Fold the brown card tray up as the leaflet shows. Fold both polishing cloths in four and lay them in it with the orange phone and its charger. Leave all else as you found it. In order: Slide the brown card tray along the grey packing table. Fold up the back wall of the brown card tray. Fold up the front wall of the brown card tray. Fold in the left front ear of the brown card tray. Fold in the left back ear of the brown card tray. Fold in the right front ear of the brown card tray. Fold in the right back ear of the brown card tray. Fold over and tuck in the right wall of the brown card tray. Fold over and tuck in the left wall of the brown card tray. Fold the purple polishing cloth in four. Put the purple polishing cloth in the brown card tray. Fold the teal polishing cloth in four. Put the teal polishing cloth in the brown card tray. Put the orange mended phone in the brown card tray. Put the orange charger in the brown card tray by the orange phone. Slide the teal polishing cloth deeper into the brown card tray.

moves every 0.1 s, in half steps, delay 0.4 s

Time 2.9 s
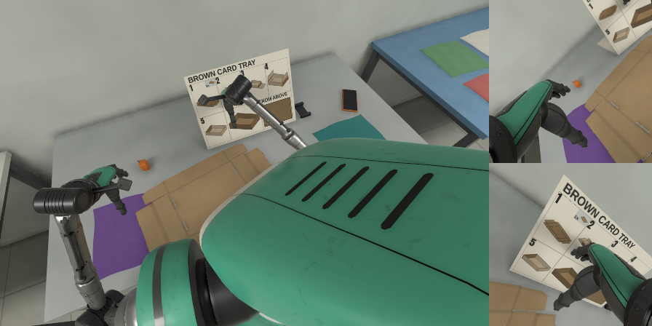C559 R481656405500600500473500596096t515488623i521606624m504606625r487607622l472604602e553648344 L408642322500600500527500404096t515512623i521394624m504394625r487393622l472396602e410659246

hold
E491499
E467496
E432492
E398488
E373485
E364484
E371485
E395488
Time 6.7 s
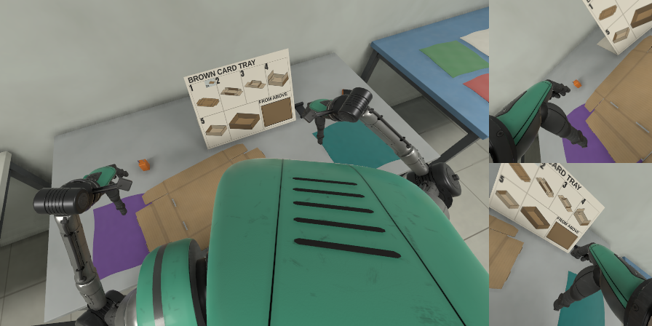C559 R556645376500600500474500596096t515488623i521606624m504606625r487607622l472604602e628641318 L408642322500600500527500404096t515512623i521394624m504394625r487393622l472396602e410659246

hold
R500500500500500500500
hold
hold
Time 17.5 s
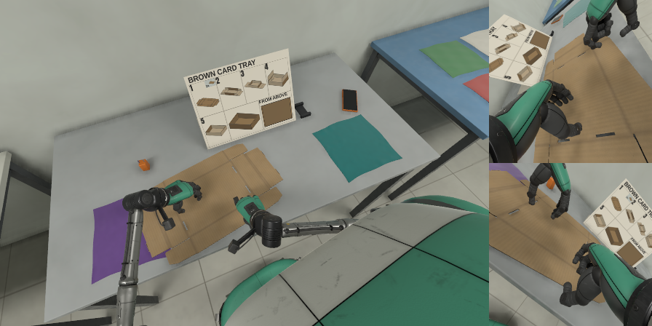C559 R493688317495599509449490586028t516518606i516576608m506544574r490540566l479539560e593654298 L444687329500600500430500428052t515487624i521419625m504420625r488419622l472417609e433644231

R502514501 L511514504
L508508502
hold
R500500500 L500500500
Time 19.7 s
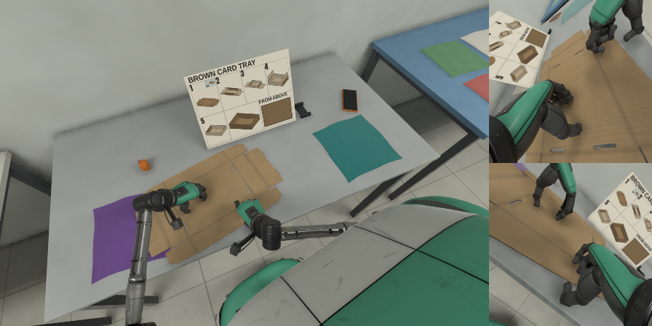C559 R493696317495599509449490586028t516518606i516576608m506544574r490540566l479539560e594654297 L447693331500600500430500428053t515487625i521420625m504420625r488419622l472417609e435645233

hold
Lm499499501
hold
Li500501500
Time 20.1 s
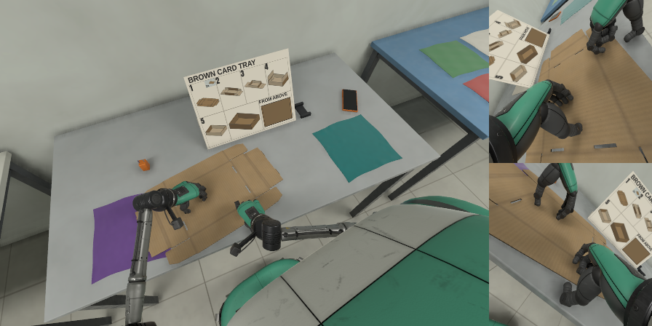C559 R493697317495599509449490586028t516518606i516576608m506544574r490540566l479539560e594654296 L447693331500600500430500428053t515487625i521419625m504420625r488419622l472417609e435645233

R499504502 Lt500497500
R499506502
Lm500498500
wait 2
R499502502 Lt500497500i500499500
R499506502
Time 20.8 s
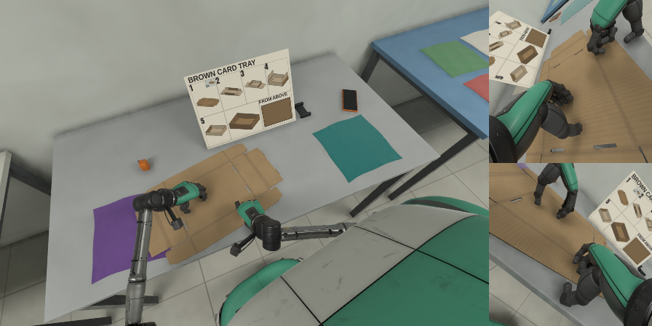C559 R493697317495599509449490586028t516518606i516576608m506544574r490540566l479539560e594654296 L447693331500600500430500428052t515487625i521420625m504420625r488419622l472417609e435645233

Lm500499501
Lt500497500
Rt501499500
hold
Lt500496500
R498504503
R497504505
R495504509 Lt500496499
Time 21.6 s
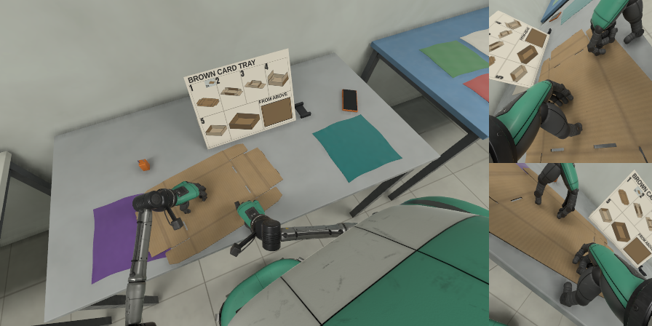C559 R493698317495599509449490586028t516518606i516576608m506544574r490540566l479539560e594654296 L447693331500600500430500428053t515487625i521419625m504419625r488419622l472417609e435645233

R493504512
R493504512
R493504512
R496504511 Lt500498500
R497504510 Li500501500
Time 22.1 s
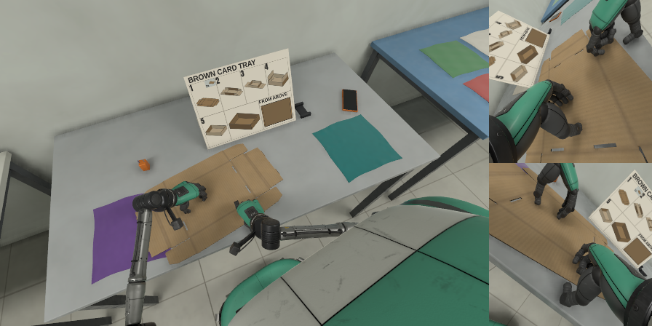C559 R492698318495600509449490586028t516517606i516576608m506544574r490540566l479539560e593654297 L447693331500600501430501428051t515486624i521419625m504419625r488419622l472417609e435645233

R498504508
Lt500499501
Rt500501500 Lt500500501m501500500
hold
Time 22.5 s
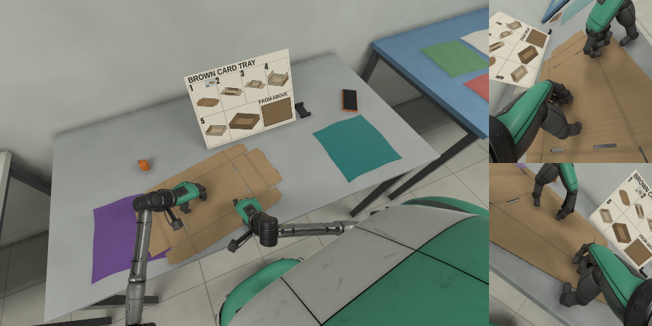C559 R491698319495600509449490586029t516517607i516576608m506544574r490540566l479539560e592654297 L447693331500600501430501428051t515485624i521419625m504419625r488419622l472417609e435645233

hold
R497502505 Lt500501500
R497500505
R497496505 Li500499500
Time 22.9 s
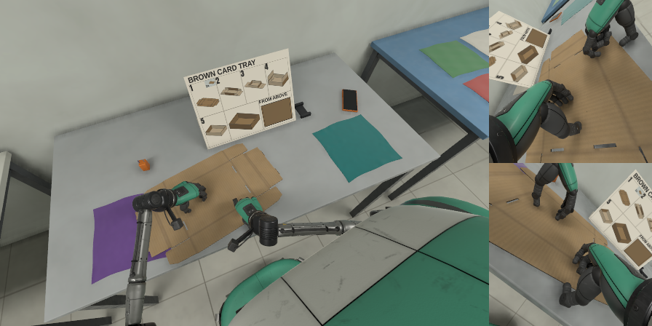C559 R491698320495600509449490586029t516517607i516576608m506544574r490540566l479539560e592654297 L447693331500600501430500428050t515485624i521420625m504420625r488419622l472417609e435645233

R498494503 L499510497t501502500
R498492503t500502499
R498492503
R496492502 Lt501502501m499499501
